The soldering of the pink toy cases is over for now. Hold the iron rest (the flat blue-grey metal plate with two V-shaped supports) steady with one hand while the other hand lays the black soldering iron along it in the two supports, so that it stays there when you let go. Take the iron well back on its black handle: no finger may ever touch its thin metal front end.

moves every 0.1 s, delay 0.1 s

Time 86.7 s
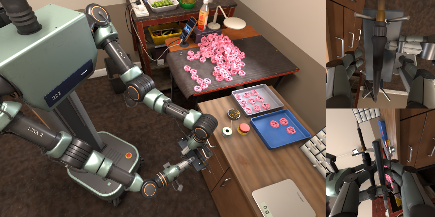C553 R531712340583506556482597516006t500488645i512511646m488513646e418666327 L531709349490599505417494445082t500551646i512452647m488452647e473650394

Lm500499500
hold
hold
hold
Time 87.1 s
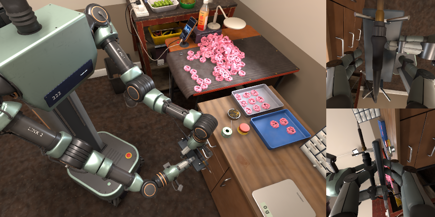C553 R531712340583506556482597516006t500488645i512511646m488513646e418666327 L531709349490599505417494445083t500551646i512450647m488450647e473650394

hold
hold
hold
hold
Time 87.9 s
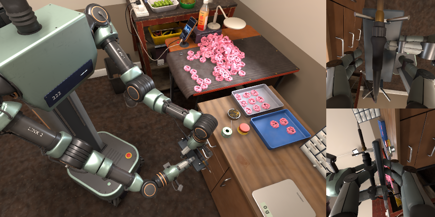C553 R531712340583506556482597516006t500488645i512511646m488513646e418666327 L531709349490599505417494445083t500551646i512450647m488450647e473650394

L499499501499502499500t500488500i500511500m500512500
Li500511500m500512500
Lt500494500i500511500m500510500
Lt500500499i500504500m500504500
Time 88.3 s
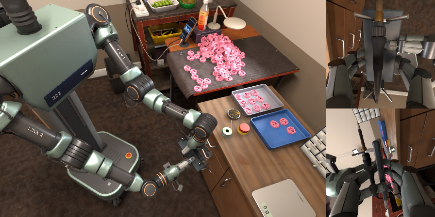C553 R531712340583506556482597516006t500488645i512511646m488513646e418666327 L532709349491599505416494447067t500542646i512458647m488459647e473651395

Lt500489499i500510499m500510499
Lt500479496i500516497m500516497
Lt500478496i500517497m500517497
Lt500474494i500521496m500522496
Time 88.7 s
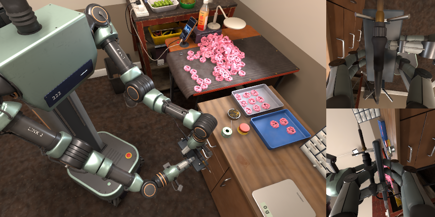C553 R531712339583506556482597516006t500488645i512511646m488512646e417666327 L532709349490599505416494447064t500542646i512460647m488461647e473651395

Li500522496
Lt500475495
hold
Rt500519490i500486494m500481491
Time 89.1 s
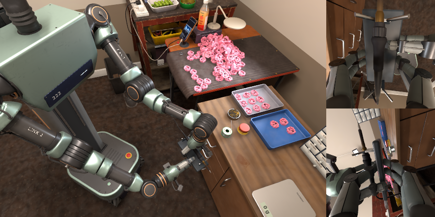C553 R531712340583506556482597516006t500488645i512511646m488512646e417666327 L532709349490599505416494447064t500541645i512460647m488461647e473651395

Rt500509496i500494498m500491497
Rt500499500i500501500m500501500
R499498501t500498500i500502500m500502500
Rt500497500i500503500m500502500
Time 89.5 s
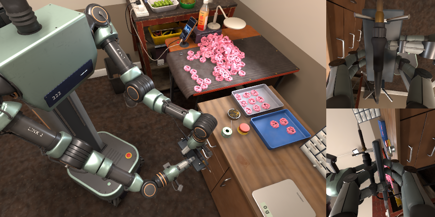C553 R531712340583506556482597516010t500487645i512513647m488515647e417666327 L532710349490599505416494447064t500541645i512460647m488461647e473651395

Rt500496500i500503500m500503500
Rt500490500i500510500m500508500
Rt500483500i500519499m500518499 L499497501
Rt500476500i500526499m500525499
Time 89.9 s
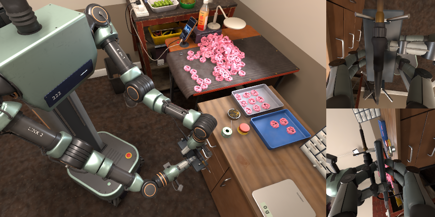C553 R531711340583506556482597516022t500481645i512518647m488520647e418666327 L531710349490599505416494447064t500541645i512460647m488461647e473651395

Rt500475501i500528500m500527500
Rt500471500i500528500m500527500
Rt500478500i500520500m500519500
hold
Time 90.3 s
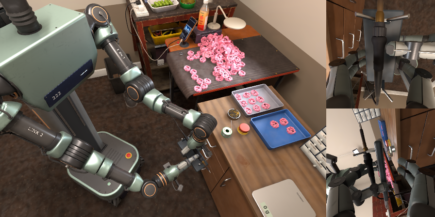C553 R531711340583506556482597516090t500446646i512553647m488553647e418666327 L531710350490599505416494447064t500541645i512460647m488461647e473651395

hold
hold
hold
hold
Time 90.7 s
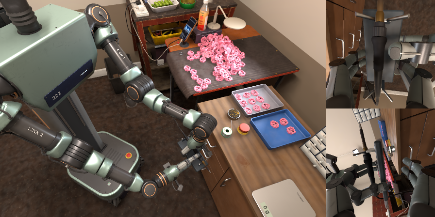C553 R531712340583506556482597516100t500441646i512558646m488557647e418666327 L531710350490599505416494447064t500541645i512460647m488461647e473651395

hold
hold
hold
hold
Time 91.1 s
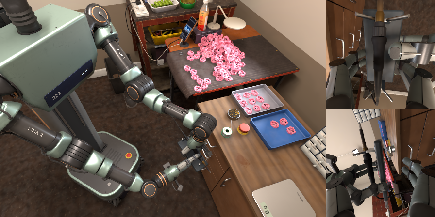C553 R531712340583506556482597516100t500441646i512558646m488558647e418666327 L531710350490599505416494447064t500541645i512460647m488461647e473651395

hold
hold
R491497495 L507498506
R480496488 L519499513
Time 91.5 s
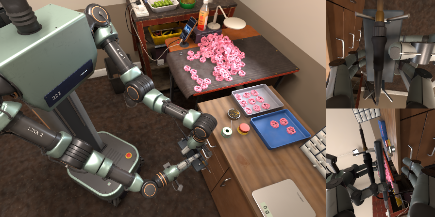C553 R531711339583506556482597516100t500441646i512558646m488558647e418666327 L532710350490599505416494447064t500542645i512460647m488461647e473651395

R467496481 L524502525
R459495477 L521504535499499499500
R455492476 L514507542499498498500
R453490477500500499500 L508508545500497498500
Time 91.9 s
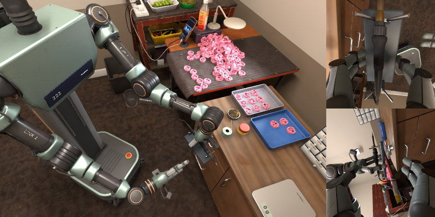C553 R515710329583507556481597516100t500441646i512558646m488558647e399675328 L542713364491600504416495446064t500541645i512460647m488461647e478653403

R452490478 L504510547500497498500
R454490479 L504510546500498497500
R454490478 L504510546500498497500
R454490478 L504509545500497498500
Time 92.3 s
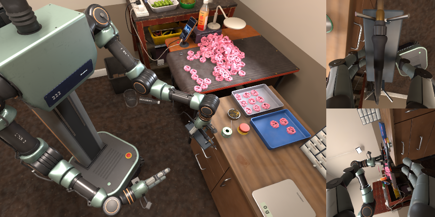C553 R497706320583507556482597516100t500441646i512558646m488558647e384679325 L543717382494600504418497443064t500541645i512460647m488461647e476660414

R460491481 L504509545500497498500
R467492485 L505510546500497497500
R479495491 L508510545500498497500
L512509544500499498500
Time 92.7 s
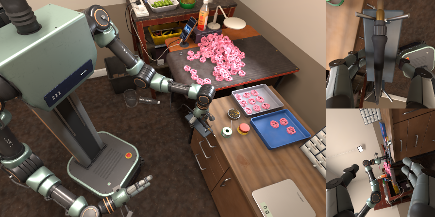C553 R481703313583506556482597516100t500441646i512558646m488558647e367678319 L546723401498600503421500439064t500541645i512460647m488461647e474665429

L519508541499499498500
L527508535498500498500
L532507532498501497500
L533506529498502497500
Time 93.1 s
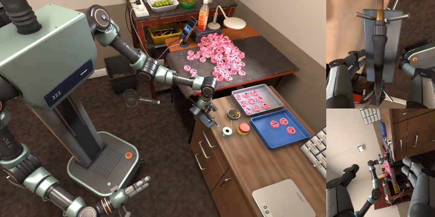C553 R480703312583506556482597516100t500441646i512558646m488558647e365678318 L556728418500600501421501439064t500541645i512460647m488461647e478663440

L527508521497500497500
L520510513497498497500
L512511507498498498500
L506510503
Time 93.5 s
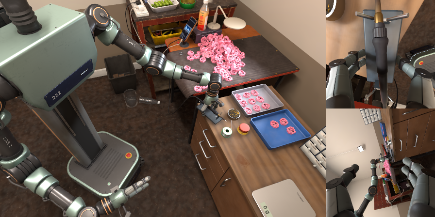C553 R481703312583506556482597516100t500441646i512558646m488558647e365678318 L566733426504600497422501438064t500542645i512460647m488461647e487655441

L501506500
L499502499
hold
hold
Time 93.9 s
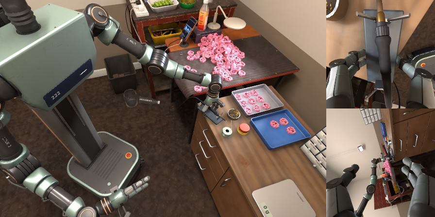C553 R480703312583506556482597516100t500441646i512558646m488558647e366678318 L568735427505600498422502438064t500542645i512461647m488462646e490651439

R500499500
hold
hold
R501500499
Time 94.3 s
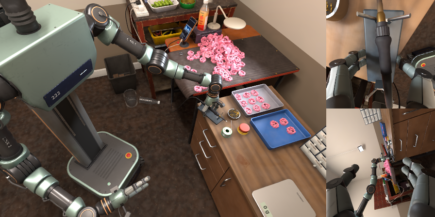C553 R480703312583506556482597516100t500441646i512558646m488558647e366678318 L568735427505600498422503437064t500543645i512461647m488462646e490651439

hold
hold
hold
hold
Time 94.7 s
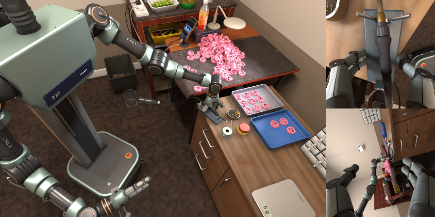C553 R481703312583506556482597516100t500441646i512558646m488558647e366678318 L568735427505600498422503437064t500543645i512461647m488462646e490651439

L497500499t500486498i500511498m500511499
Lt500499500i500501500m500501500
Lt500501500i500499500m500499500
L498499500t500502500i500497500m500497500
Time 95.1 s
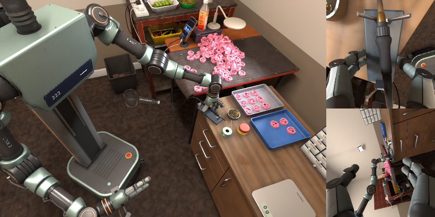C553 R481703312583506556482597516100t500441646i512558646m488558647e366678318 L568735427505600498422503437066t500544646i512461647m488461646e490652439

L498499500t500503500i500496500m500496500
Lt500506500i500492500m500491500
Lt500509500i500490500m500487501
Lt500506500i500492500m500486501
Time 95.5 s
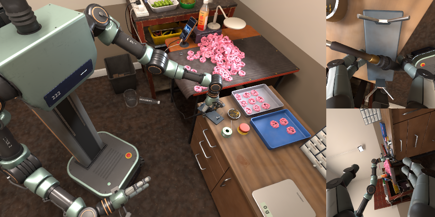C553 R481703312583506556482597516100t500441646i512558646m488558647e366678318 L568735427505600497422502438076t500549646i512455647m488456646e490652439

Lt500502500m500488500
hold
hold
Lm500498500
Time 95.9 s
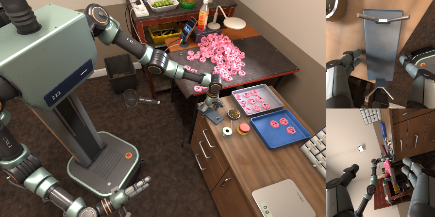C553 R481703312583506556482597516100t500441646i512558646m488558647e366678318 L568735427504600497422502438089t500553646i512449647m488444646e490652439

Lm500500501
Lm500501501
Lm500503500
L498495500m500504500
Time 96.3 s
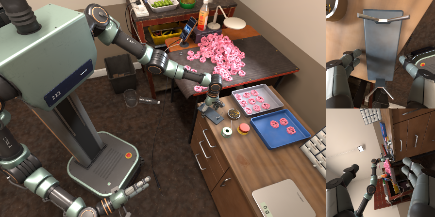C553 R481703312583506556482597516100t500441646i512558646m488558647e366678318 L568735427504600497422502438089t500552646i512449647m488444647e490652439

L498488500m500505500
L499478500
L499469500
L497461498499500498500
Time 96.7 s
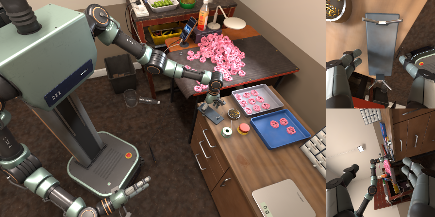C553 R481703312583506556482597516100t500441646i512558646m488558647e366678318 L568727427505600497422502438087t500552646i512449647m488448647e488654443

L494456493499499496500
L488461485498499493500
L482470476497499489500
L476478469496498486500
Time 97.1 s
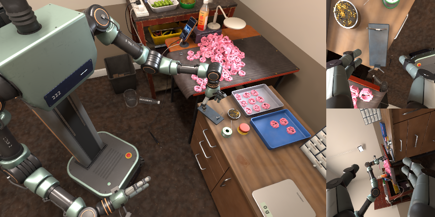C553 R481703312583506556482597516100t500441646i512558646m488558647e366678318 L565712422513599495423507437086t500552646i512449647m488448647e483659448

L473480465495498484500
L475482467495498485500
L479485472496499487500
L485490479497499490500
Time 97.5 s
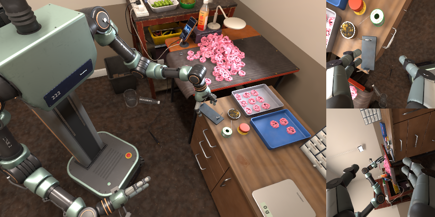C553 R481703312583506556482597516100t500441646i512558646m488558647e366678318 L555704408535593490428520434086t500552646i512449647m488448647e468669450

L493495489
hold
L500499501
hold
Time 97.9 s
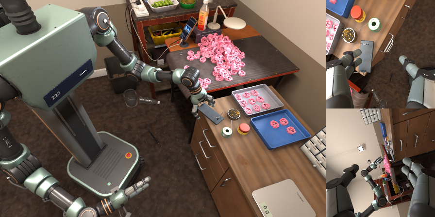C553 R481703312583506556482597516100t500441646i512558646m488558647e366678318 L552702404541591489430523433086t500552646i512449647m488448647e462672447

hold
hold
hold
hold
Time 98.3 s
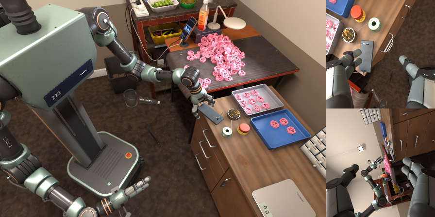C553 R481703312583506556482597516100t500441646i512558646m488558647e366678318 L552702404541591489429523433086t500552646i512449647m488448647e462672448

hold
hold
hold
hold
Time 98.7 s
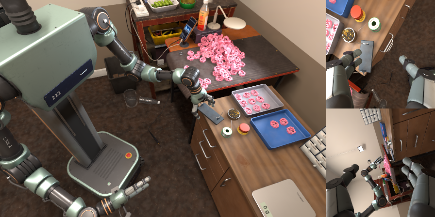C553 R481703312583506556482597516100t500441646i512558646m488558647e366678318 L552702404541591489429523433086t500552646i512449647m488448647e462672448

hold
hold
hold
hold
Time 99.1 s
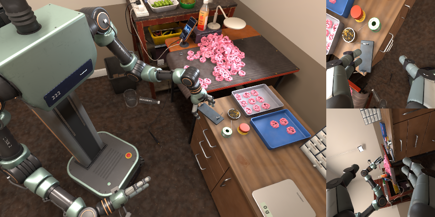C553 R481703312583506556482597516100t500441646i512558646m488558647e366678318 L552702404541591489429523433086t500552646i512449647m488448647e462672448

hold
hold
hold
hold
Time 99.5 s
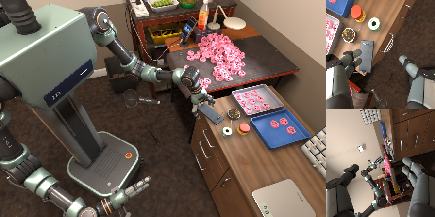C553 R481703312583506556482597516100t500441646i512558646m488558647e366678318 L552702404541591489429523433086t500552646i512449647m488448647e462672448

hold
hold
hold
hold
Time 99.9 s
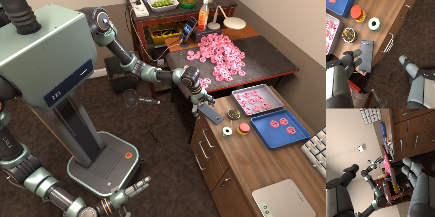C553 R481703312583506556482597516100t500441646i512558646m488558647e366678318 L552702404541591489429523433086t500552646i512449647m488448647e462672448

Lt500506500i500494500m500495500
Lt500521497i500478497m500479497
Lt500536490i500463491m500466492
Lt500541482i500461486m500457484
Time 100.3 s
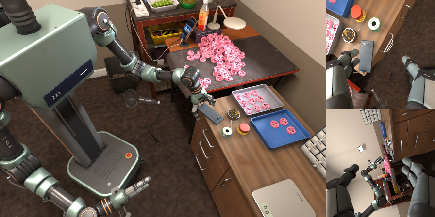C553 R481703312583506556482597516100t500441646i512558646m488558647e366678318 L552702404541591489429523433109t500564645i512437646m488437646e462672448

Lt500531483i500468484m500469486
Lt500518488i500481488m500480488
hold
Lt500504496
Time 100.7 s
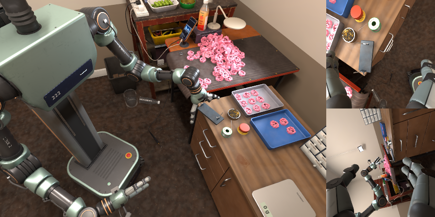C553 R481703312583506556482597516100t500441646i512558646m488558647e366678318 L552702404541591489429523433126t500599630i512400630m488400631e462672448

Lt500502497
L499499501500501500500t500497502i500505503m500504502
L501500503503507499500t500489509i500513508m500513508
L503501506506514499500t500488510i500513508
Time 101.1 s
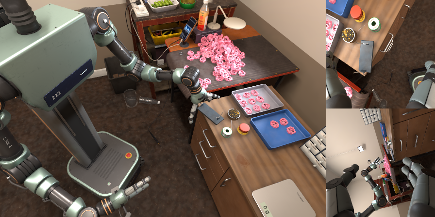C553 R481703312583506556482597516100t500441646i512558646m488558647e366678318 L552702404541591488428524435126t500600627i512401631m488400631e462672448

L504501507507517500500t500488510i500512508m500511507
L504501508507517500500t500498501i500501500m500500499
L504501508507517499500t500490506i500508505m500508504
L504501507508517499500t500497502i500502501m500504502
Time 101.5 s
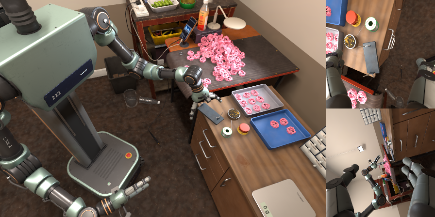C553 R481703312583506556482597516100t500441646i512558646m488558647e366678318 L554703407538592488415530457126t500589637i512412638m488411637e464671450

L504501507508517500500t500491505i500507504m500509505
L503501507507516500500t500487506i500510505m500511506
L503502508507516500500t500501500i500499500m500498499
L504502508507517499500t500506497m500496498
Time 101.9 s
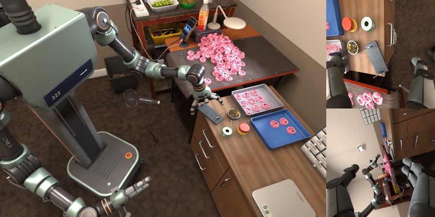C553 R481703312583506556482597516100t500441646i512558646m488558647e366678318 L556705410536593489407534483126t500578643i512420642m488420642e467669452

L504501508507517499500m500494497
L504501507507517500500
L504501507508517500500
L504501507508517499500
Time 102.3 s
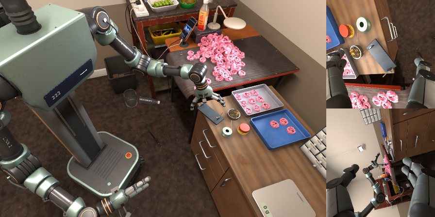C553 R481703312583506556482597516100t500441646i512558646m488558647e366678318 L558706413533594491407534511126t500586639i512415640m488415640e469668453

L503501508507517499500
L503501508507517500500
L504501508508517500500
L504501507507517499500
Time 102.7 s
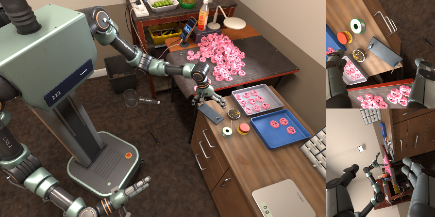C553 R481703312583506556482597516100t500441646i512558646m488558647e366678318 L560707417531595493413532538126t500586638i512415640m488415640e470667454

L504502507507517500500
L503504507508516501500
L504508505509515502500
L505513504510514504500
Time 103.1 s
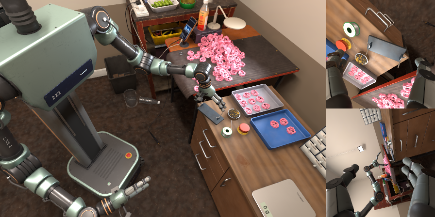C553 R481703312583506556482597516100t500441646i512558646m488558647e366678318 L562709420529596497427524564126t500586638i512415640m488415640e473665452

L505518504511512506500
L506522504511510507500
L507527506508507505500
L509529507504504502500
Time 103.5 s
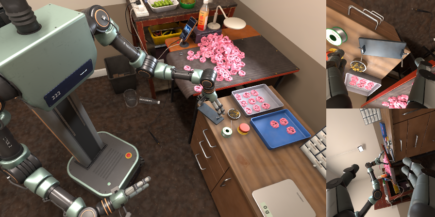C553 R481703312583506556482597516100t500441646i512558646m488558647e366678318 L565718422520598507436508577126t500586638i512415640m488415640e477664445

L508526508
L506519506501500500500
L504513504
L503510503
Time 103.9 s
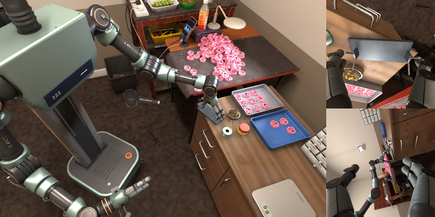C553 R481703312583506556482597516100t500441646i512558646m488558647e366678318 L568728425519598509438505578126t500586638i512415640m488415640e481661441

L502506502
L500501501
hold
hold
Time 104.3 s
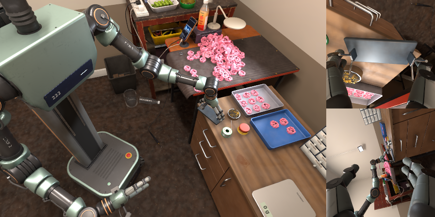C553 R481703312583506556482597516100t500441646i512558646m488558647e366678318 L569731425519598509438505578126t500586638i512415640m488415640e482660440

hold
hold
hold
L500499500
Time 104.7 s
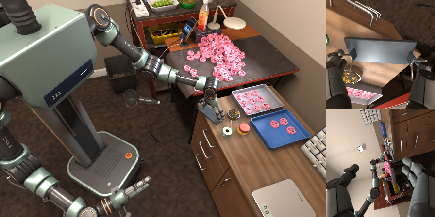C553 R481703312583506556482597516100t500441646i512558646m488558647e366678318 L569731425519598509438505578126t500586638i512415640m488415640e482660440

hold
hold
hold
Lt500492506i500509506m500507505
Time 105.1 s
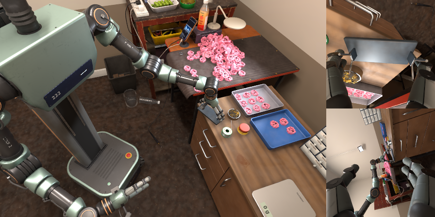C553 R481703312583506556482597516100t500441646i512558646m488558647e366678318 L569731425519598509438505578126t500586638i512415640m488415640e482660440

L498498501t500488507i500513507m500511507
Lt500487506i500513506m500511506
Lt500489503i500510503m500513504
Lt500503499i500499500m500512502
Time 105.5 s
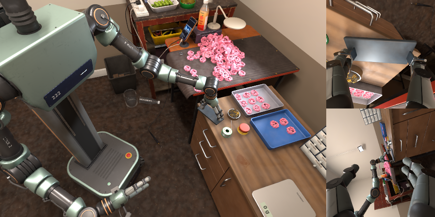C553 R481703312583506556482597516100t500441646i512558646m488558647e366678318 L569730426519598509438505578126t500577644i512424645m488424645e482660440

Lt500495502i500506502m500505502
Lt500484506i500513505m500510504
Lt500472508i500520506m500514505
Lm500517506
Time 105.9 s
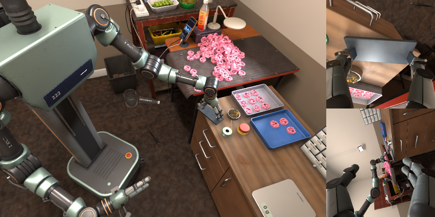C553 R481703312583506556482597516100t500441646i512558646m488558647e366678318 L569730426519598509438505578126t500577644i512426646m488426646e482660441

Lt500469508i500524506m500524506
Lm500525506
Lm500525505
hold
